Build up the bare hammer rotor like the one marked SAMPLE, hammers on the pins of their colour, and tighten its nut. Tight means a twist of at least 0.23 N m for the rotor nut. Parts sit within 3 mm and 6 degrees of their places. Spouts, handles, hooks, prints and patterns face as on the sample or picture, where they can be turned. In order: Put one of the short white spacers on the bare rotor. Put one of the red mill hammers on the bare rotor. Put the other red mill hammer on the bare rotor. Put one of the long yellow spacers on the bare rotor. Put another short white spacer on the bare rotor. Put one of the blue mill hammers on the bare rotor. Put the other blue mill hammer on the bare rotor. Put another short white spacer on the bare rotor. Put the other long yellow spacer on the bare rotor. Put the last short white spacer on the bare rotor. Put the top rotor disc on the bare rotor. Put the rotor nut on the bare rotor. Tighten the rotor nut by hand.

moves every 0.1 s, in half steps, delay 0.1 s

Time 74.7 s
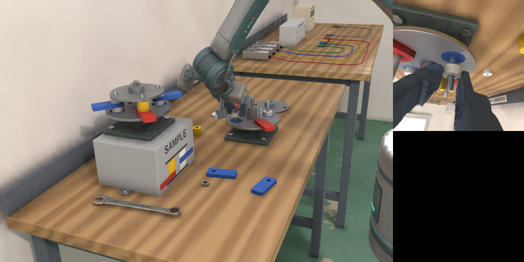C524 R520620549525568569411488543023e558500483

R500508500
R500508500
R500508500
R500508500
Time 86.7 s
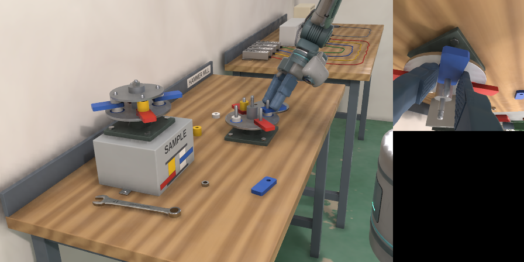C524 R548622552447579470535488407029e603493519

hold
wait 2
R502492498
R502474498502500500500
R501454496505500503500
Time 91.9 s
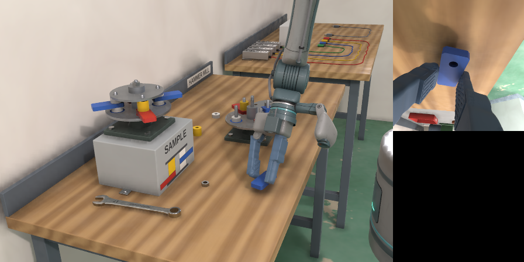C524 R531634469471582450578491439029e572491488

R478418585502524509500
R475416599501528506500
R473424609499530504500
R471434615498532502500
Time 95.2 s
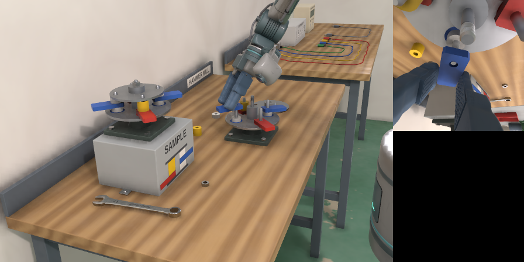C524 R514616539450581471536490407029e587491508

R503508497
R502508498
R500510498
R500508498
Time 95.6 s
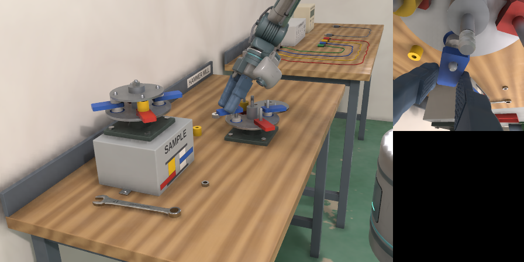C524 R514618539450581471536490407029e586493509

R501508496
R503508497
R502508498
R500508498
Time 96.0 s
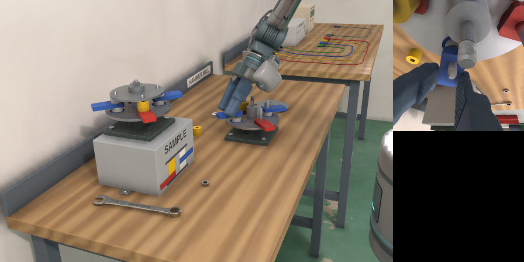C524 R514621539450581471536490407029e585494510

R500506498
hold
hold
R503498497
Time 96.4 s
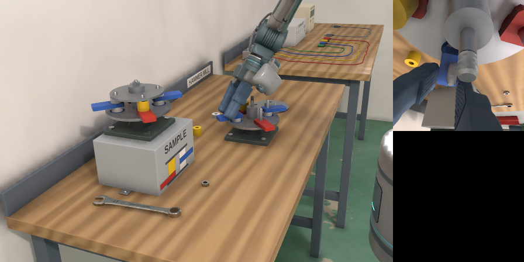C524 R514623539450581471536489407029e584495511

R503498495500500500511
hold
hold
hold
hold
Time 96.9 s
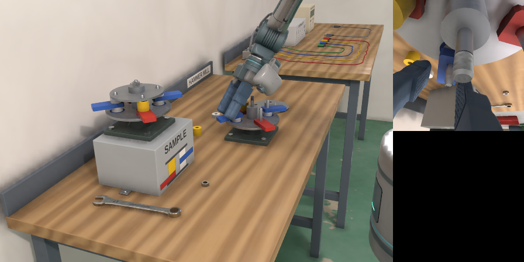C524 R515623538450581471536489407040e584495511

hold
R500494498
R498480498502500502500
R496464501
R486454515505506505500
R474454533506514510497
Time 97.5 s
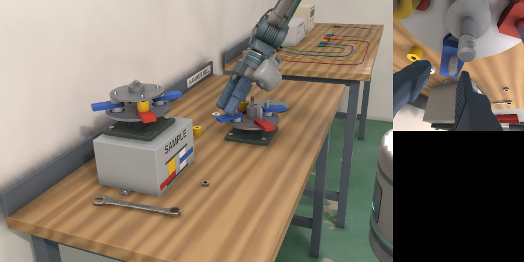C524 R514618539449581472536491407040e585493509

R474472554506528511500
R479494571501540513500
R483514590497552512500
R485528607496560509500
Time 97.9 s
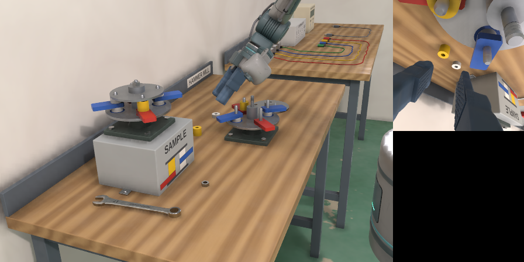C524 R509614549440578484520495402037e587492509

R487538618494566509500
R491546617494566507500
R495548609497556505500
R496548595499544504500
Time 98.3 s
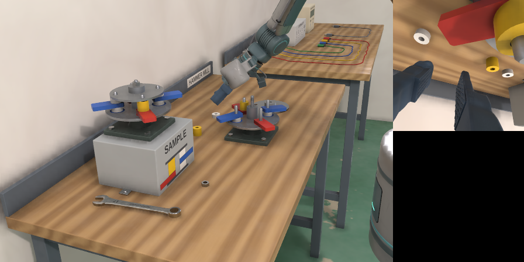C524 R506623575434574511473490404037e585499517

R498540567500528502500
R498530536
R499514514502504500500
hold
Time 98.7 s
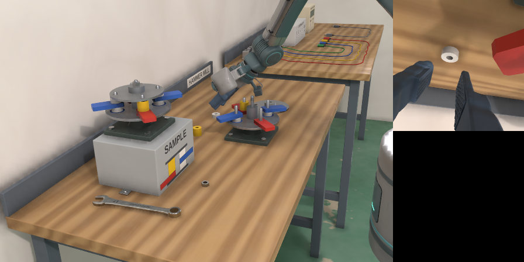C524 R506631587436574521458489410037e581508523

hold
hold
R498512498
R494528501
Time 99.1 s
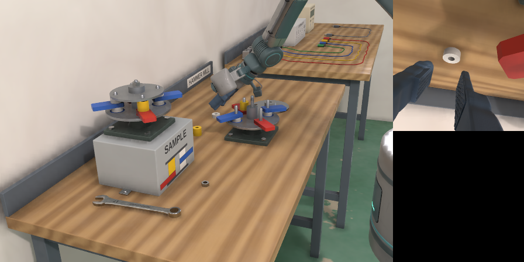C524 R506631588436574522457489410037e581509524

R494536501
R496530499
R502518498
R502506500
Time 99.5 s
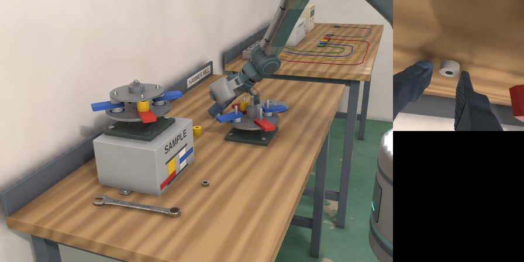C524 R504639588436574522457490410037e579513526

hold
R502498498
hold
R502498498500500500476
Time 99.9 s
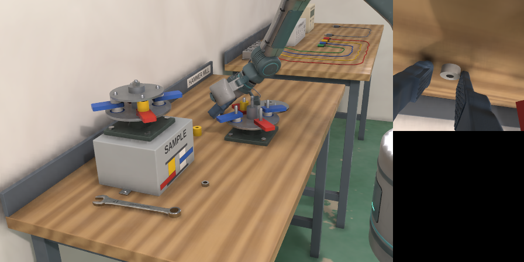C524 R505639588436574522457490410037e579514527

hold
hold
hold
hold
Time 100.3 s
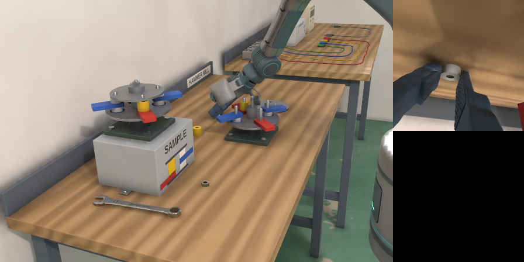C524 R505639589436574522457489410025e579514527

hold
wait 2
R503476495
R508452490500502500500
R526424475
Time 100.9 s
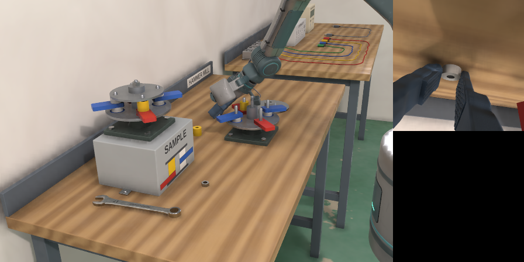C524 R505638588436574522457489410024e579514527

R541412460500504500500
R556400449
R562398440500504500500
R570406433500504500500
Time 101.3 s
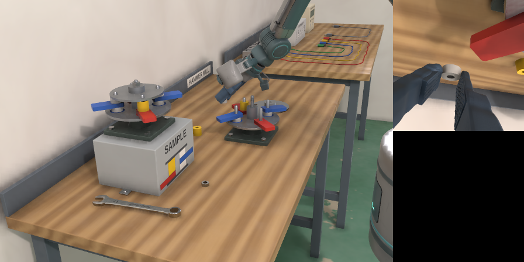C524 R512622582436573524455489411024e586499517

R575420428500506500500
R580450425
R580480425498504500500
R578510425
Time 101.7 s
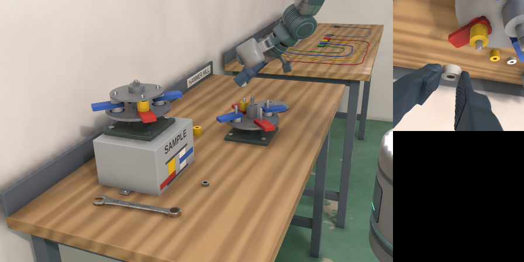C524 R526606568437573526452490413024e599483502

R572526430500504498500
R556528447
R534524466
R516514485498500500500
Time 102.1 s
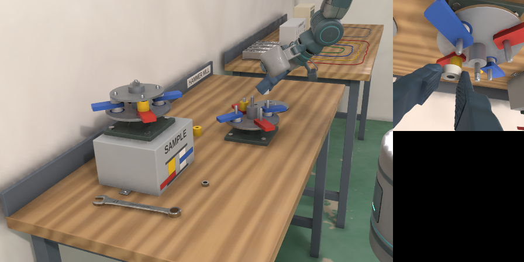C524 R540609555438573528449490414024e604479497

R505504495
hold
hold
hold
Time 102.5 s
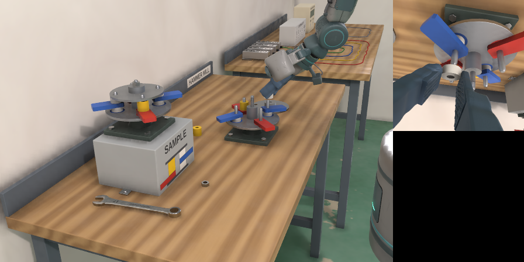C524 R542611553438573527449489414024e604479497

hold
R499500496
R497502495
R497504495
R498504498
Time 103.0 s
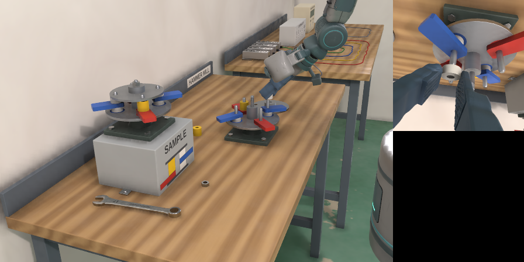C524 R542612553438573528449489414024e604479498

R500506498
R502508498
R503508497
R501508496
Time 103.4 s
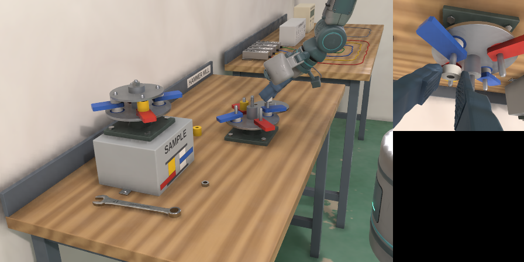C524 R541613553438573528449489414024e603480499

R500508498
R500508498
R500508498
R501508496
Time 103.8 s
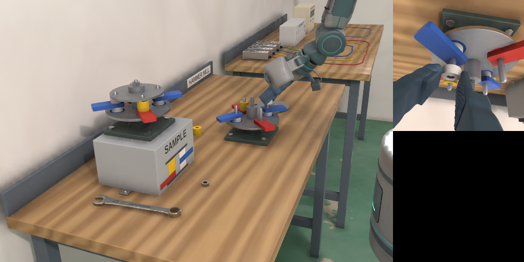C524 R541616553438573528449489414024e602481501

R500508498
R500508498
R500508498
R500508498
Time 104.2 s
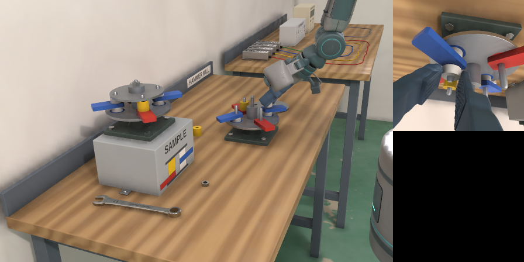C524 R542618553438573528449489414024e601483503

hold
hold
hold
R501498496500500500512
hold
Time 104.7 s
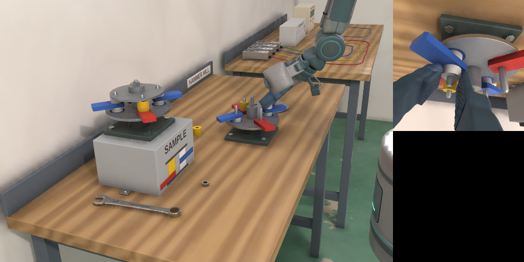C524 R542619553438573528449489414024e600483504

hold
R500498498
hold
hold
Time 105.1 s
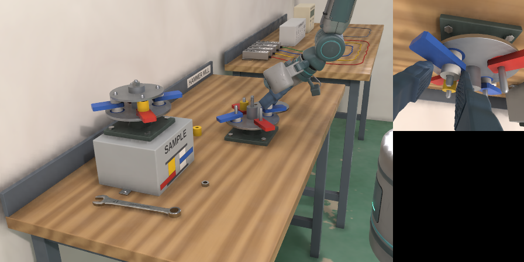C524 R541619553438573528449489414037e600483504

hold
hold
R500484498
R498464498502500500500
R494440501504504501500
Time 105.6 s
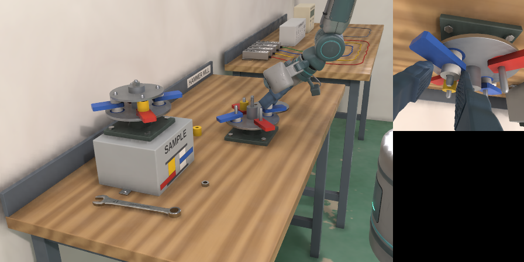C524 R541619553438574527449489414037e600483503

R484424507506510501500
R464428515500518498500
R438448521493528494500
R430470520490532492500
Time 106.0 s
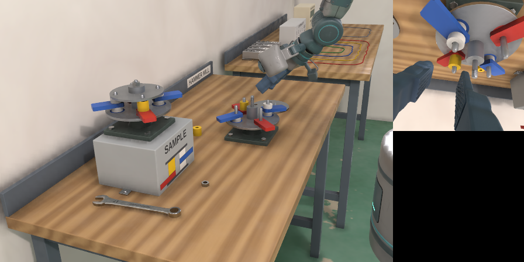C524 R539607554439573532445491417037e604477492

R448486511491524492500
R470494506495516495500
R480496506496514499500
R479496504496514499500
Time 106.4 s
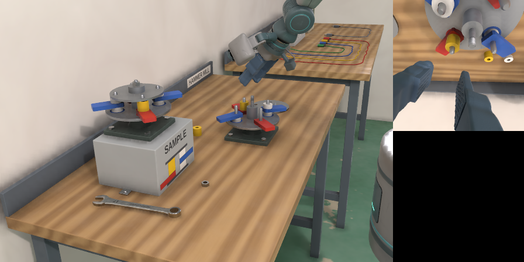C524 R527602558451578538430490430037e599477489

R478496506497514497500
R477496503497514497500
R476498499495512497500
R476500497495512497500
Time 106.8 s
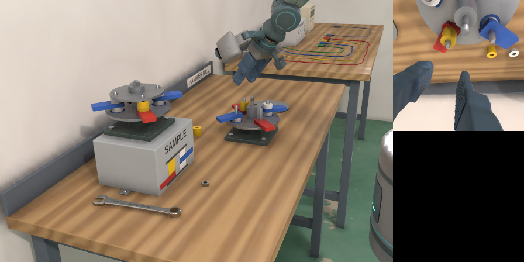C524 R523602560455580540423489437037e595478489

R471502504495520495500
R444508513495540493500
R420520511494558490500
R411536503496566491500
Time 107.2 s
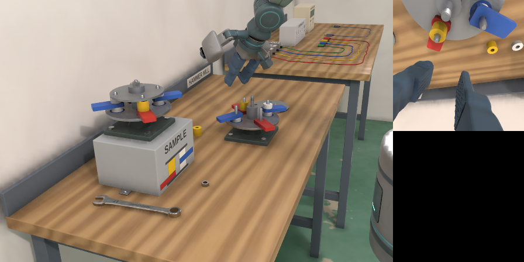C524 R515604561466584543413490452037e588482490

R423548496498568491500
R439558489502568490500
R447568482506564491500
R447580478508552493500
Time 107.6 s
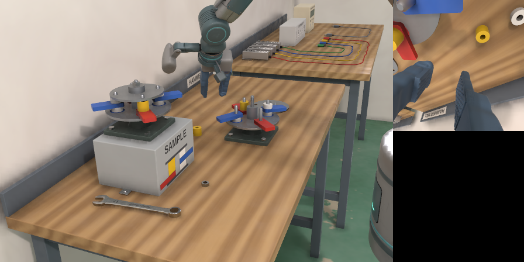C524 R499613561495586550400496497037e566496492

R453580480507536495500
R468564485505518497500
R485540493
R497516497
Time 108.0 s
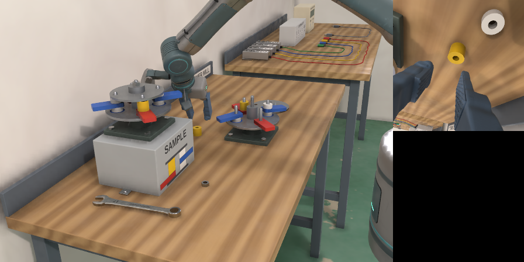C524 R489629558514584552403501525037e549516492

hold
hold
hold
hold
R502496502
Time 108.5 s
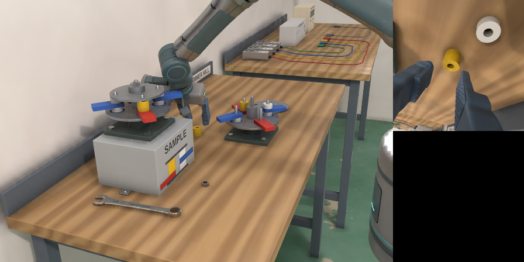C524 R488632557514584553403500525037e548517492

hold
hold
hold
R503512503
R505528507
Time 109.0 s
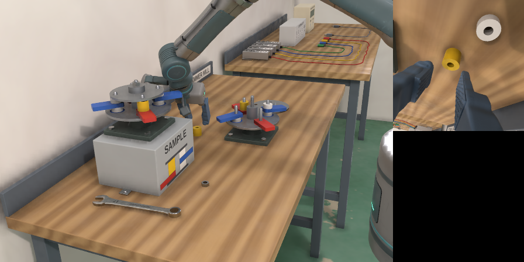C524 R488632558514584553403500525037e548517492

R505538507
R503532503
R504518499
R505506497
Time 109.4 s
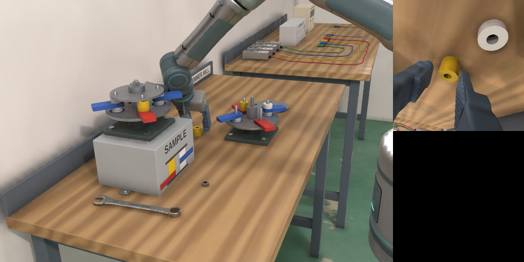C524 R489638559514584553403500525037e546521494

R505500497
hold
hold
R502498500500500500476
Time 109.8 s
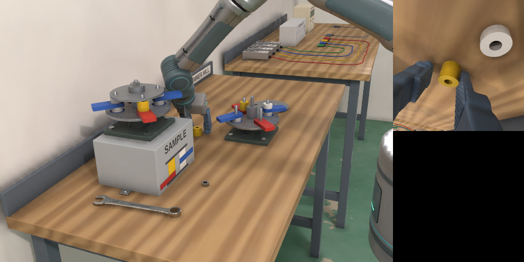C524 R489639559514584553403500525037e546522494

hold
hold
hold
hold
hold
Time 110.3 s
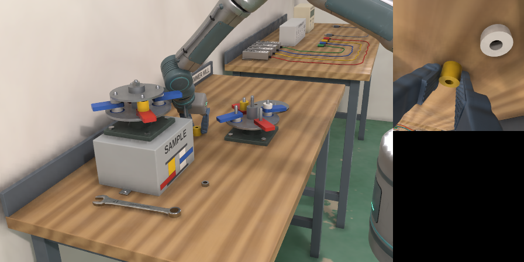C524 R489640559514584553403500525025e546522494

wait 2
R505476497
R508452493498498502500
R518428483482490506500
R528420475467480509500
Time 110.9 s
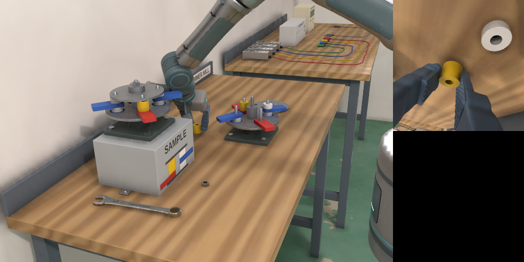C524 R490636559513584553403500524025e548518493

R530424474458472515500
R523438476457468519500
R519450478464464525500
R519452479473464529500
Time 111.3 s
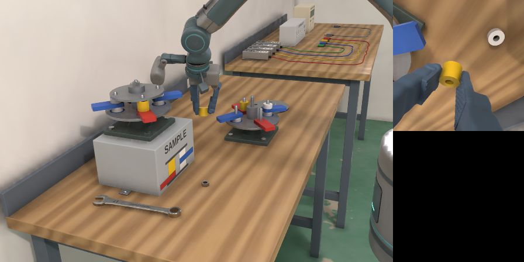C524 R495622554497595531400494508025e562501495

R525452477483466531500
R529454478491468531500
R534460477500472529500
R536466477507474524500
